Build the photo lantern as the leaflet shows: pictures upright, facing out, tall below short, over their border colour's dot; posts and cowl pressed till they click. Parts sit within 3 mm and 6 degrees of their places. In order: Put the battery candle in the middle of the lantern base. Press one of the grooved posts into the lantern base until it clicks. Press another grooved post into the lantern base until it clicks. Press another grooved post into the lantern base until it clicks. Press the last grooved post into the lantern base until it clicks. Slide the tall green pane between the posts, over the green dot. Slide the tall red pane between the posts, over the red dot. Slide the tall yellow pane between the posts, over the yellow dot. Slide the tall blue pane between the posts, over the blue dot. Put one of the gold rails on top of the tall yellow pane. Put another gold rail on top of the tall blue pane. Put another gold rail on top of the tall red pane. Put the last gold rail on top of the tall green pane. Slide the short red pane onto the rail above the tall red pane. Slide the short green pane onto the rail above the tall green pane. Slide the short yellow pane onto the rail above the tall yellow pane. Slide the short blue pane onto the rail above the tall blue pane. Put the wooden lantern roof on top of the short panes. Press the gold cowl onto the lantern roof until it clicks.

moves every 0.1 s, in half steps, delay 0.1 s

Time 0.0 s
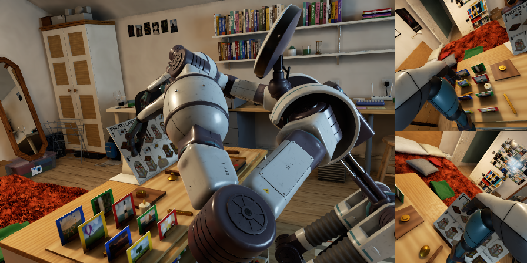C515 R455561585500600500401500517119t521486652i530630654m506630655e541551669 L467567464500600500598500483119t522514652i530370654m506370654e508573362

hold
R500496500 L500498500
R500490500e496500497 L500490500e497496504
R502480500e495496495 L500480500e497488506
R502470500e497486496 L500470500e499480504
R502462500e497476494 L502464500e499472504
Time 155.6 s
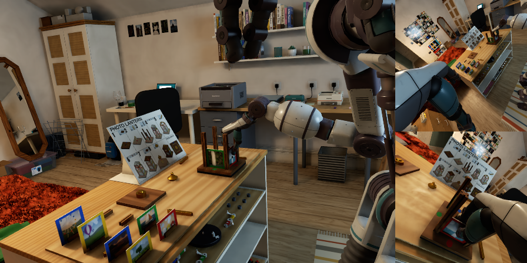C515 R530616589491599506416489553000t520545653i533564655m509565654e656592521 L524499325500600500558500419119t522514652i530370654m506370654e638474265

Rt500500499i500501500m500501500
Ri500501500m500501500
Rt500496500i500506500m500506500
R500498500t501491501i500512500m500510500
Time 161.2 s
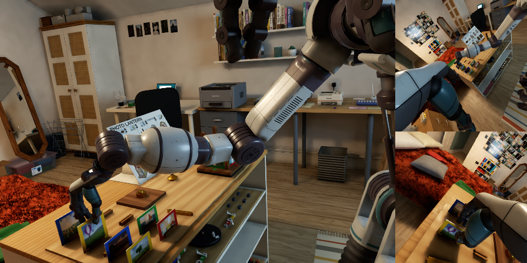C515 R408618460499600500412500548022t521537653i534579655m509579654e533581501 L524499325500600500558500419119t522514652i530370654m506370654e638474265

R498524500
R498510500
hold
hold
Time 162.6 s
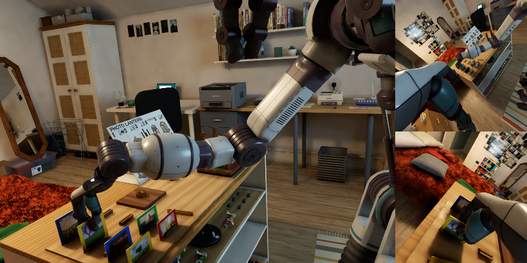C515 R408623460499600500412499548005t521545653i534570655m509571654e535582500 L524499325500600500558500419119t522514652i530370654m506370654e638474265

Rt500499500m500496500
R500500502m500496500
R500496502t501510497i499496498m500498498
R500488500t502519494i498493497m500495497
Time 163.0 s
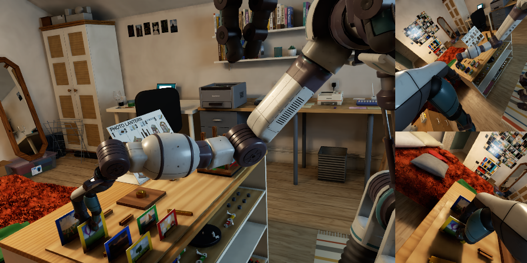C515 R408623460499600500412499548001t521544653i534565655m509566654e535582500 L524499325500600500558500419119t522514652i530370654m506370654e638474265

R500476500t503524491i497490495m499493495e493492509
R500466500i497489496m499492496
R500466500t502521492i497488495
R502476500
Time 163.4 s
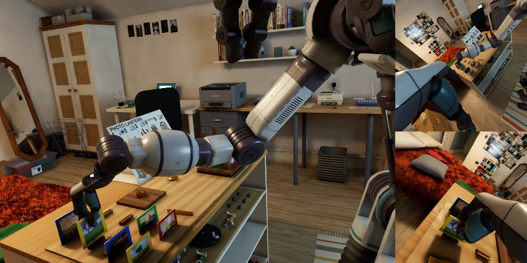C515 R408618460499600500412499548000t521549652i533565654m509566653e534581502 L524499325500600500558501419119t522514652i530370654m506370654e638474265

R500488500
hold
hold
hold
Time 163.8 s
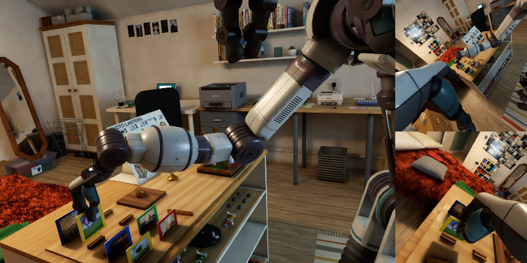C515 R408615460499600500412499548000t521548652i533565654m509566653e533580502 L524499325500600500558500419119t522514652i530370654m506370654e638474265

hold
R502498502
R505492507
R512484514
R524468530
R536454545
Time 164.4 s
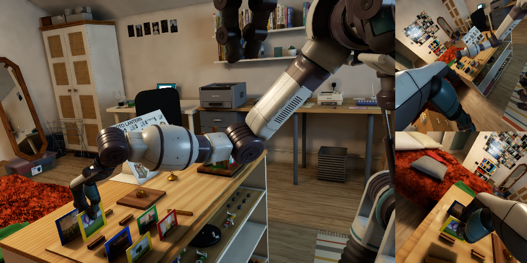C515 R409614461499600500412499548000t521548652i533565654m509566653e534580503 L524499325500600500558501419119t522514652i530370654m506370654e638474265

R547436559
R554428566e527498566
R557424570
R557424572
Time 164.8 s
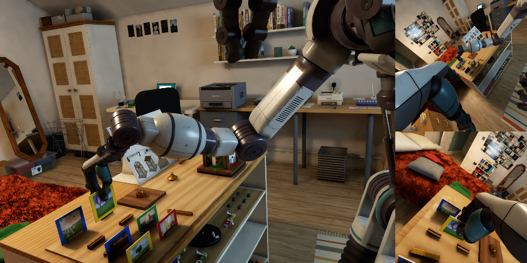C515 R418602472498600500412499548000t521548652i533565654m509566653e539581514 L524499325500600501558501419119t522514652i530370654m506370654e638474265

R555424572
R555422570
R557424570
R557424570e522480561
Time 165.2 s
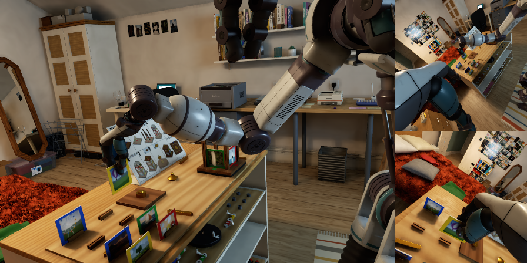C515 R429587486498600500412498548000t521548652i533565654m509566653e545580526 L524499325500600501558501419119t522514652i530370654m506370654e638474265

R557428572499498496500
R559432575500496498500
R562448579500488498500
R565464584500480500500
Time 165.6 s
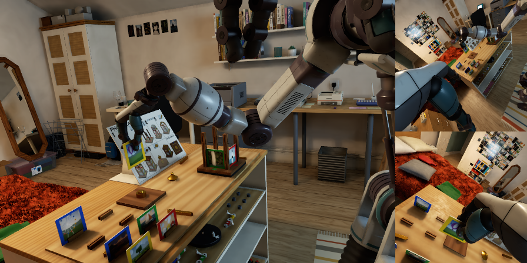C515 R441572501498600499412499547000t521548652i533565654m509566653e551577539 L524499325500600501558501419119t522514652i530370654m506370654e638474265

R571482588500470500500
R574494593500466502500
R576500595500462502500
R574500595498462502500
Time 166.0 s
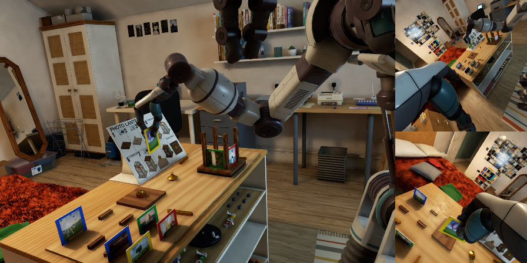C515 R455568518497600500405497530000t521548652i533565654m509566653e569574555 L524499325500600501558501419119t522514652i530370654m506370654e638474265

R574500593498462502500
R574502593498462502500
R576500593500460502500
R576500595500462502500
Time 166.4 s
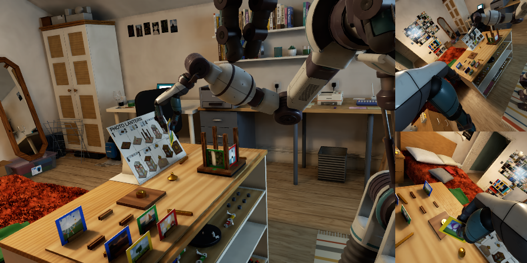C515 R470568536496600499400496503000t521548652i533565654m509566653e595566571 L524499325500600501558501419119t522514652i530370654m506370654e638474265

R576498595499462504500
R574500595498462502500e600460524
R574500595498462502500e583472511
R574502595498462502500e568484501
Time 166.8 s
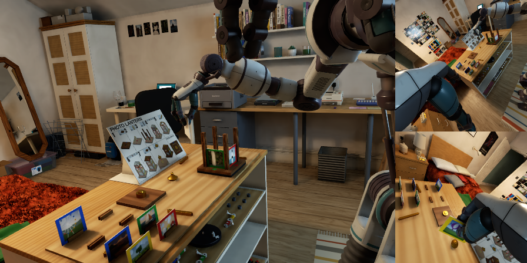C515 R485568555493600498403493476000t521548652i533565654m509566653e618556579 L524499325500600501558501419119t522514652i530370654m506370654e638474265

R574502595500462502500e555488499
R574500595500462502500e540488499
R574502595500462500500e530488502
R574502595500462500500
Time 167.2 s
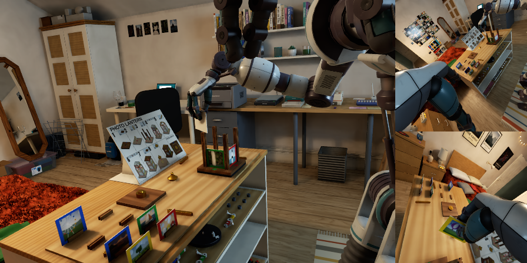C515 R500568574491600496413490452000t521548652i533565654m509566653e630554578 L524499325500600501558501419119t522514652i530370654m506370654e638474265

R576504595502460500500
R574502595502462500500
R572502593500462500500
R567506586500466500500
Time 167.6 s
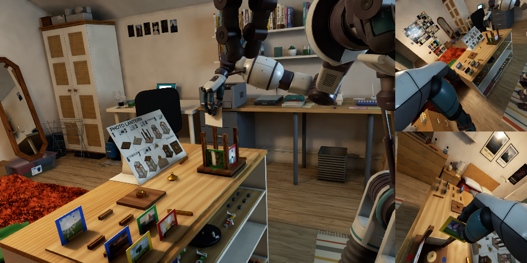C515 R515568593490599494429489430000t521548652i533564654m509566653e634551579 L524499325500600501558501419119t522514652i530370654m506370654e638474265

R553512570500472498500
R538520548500480498500
R519522525
R507520509
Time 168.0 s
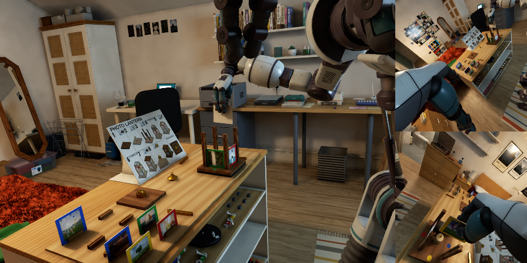C515 R526570607490599492445488417000t521548652i533564654m509566653e634547581 L524499325500600500558501419119t522514652i530370654m506370654e638474265

R502512502
R500504500502500498500
hold
R500500500
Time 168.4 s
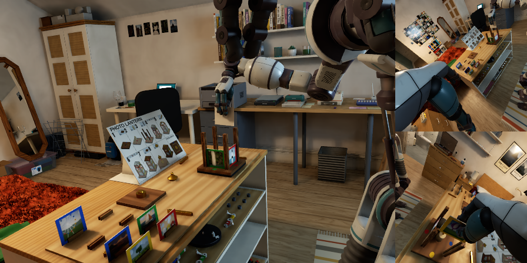C515 R527573608491599492446489417000t521548652i533564654m509566653e634548581 L524499325500600500558500419119t522514652i530370654m506370654e638474265

hold
hold
R500502498502500500500
R501502496502502500500
R501504496
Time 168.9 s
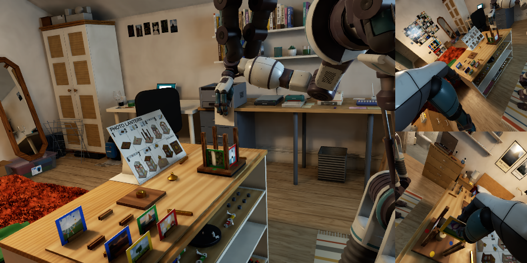C515 R527573608491599493446490417000t521548652i533564654m509566653e634548581 L524499325500600500558500419119t522514652i530370654m506370654e638474265

R498504498
R498508500
R500510500
R504510499
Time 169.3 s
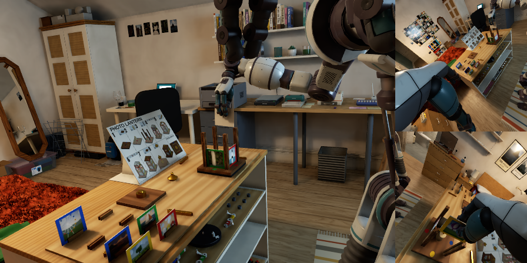C515 R527574607491599494445490417000t521548652i533564654m509566653e634548581 L524499325500600500558500419119t522514652i530370654m506370654e638474265

R504506499
R502506498
R498508500499500496500
R494510503495500491500
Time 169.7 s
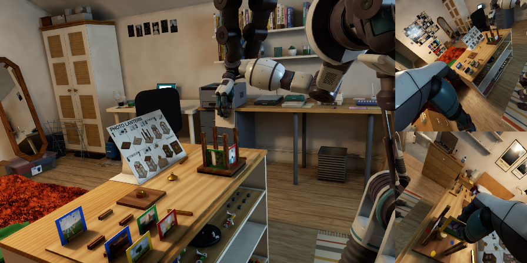C515 R527575607491599494445490417000t521548652i533564654m509566653e635549580 L524499325500600500558500419119t522514652i530370654m506370654e638474265

R491508505
R496506503497500496500
hold
R500498500
